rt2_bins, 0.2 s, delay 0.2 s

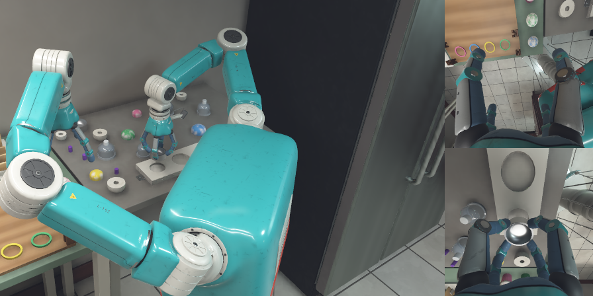R 314 -298 83, 0 0 -100, -14 99 0, 42, tips 0 -27 123, 28 0 123, 0 28 123, -28 0 123. L 412 75 301, 0 0 -100, 0 -100 0, 126, tips 0 73 123, 73 0 123, 0 -73 123, -73 0 123. Base. Camera -139 947 1023, 17 -81 -57, -96 -26 10

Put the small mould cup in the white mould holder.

0 128 128 123 128 128 128 200 128 128 128 128 128 128 128 128 128 128 128 128 128 128 128 128 128 128 0 128 128 128 128 128 128 128 128 128 128 128 128 128 128 128
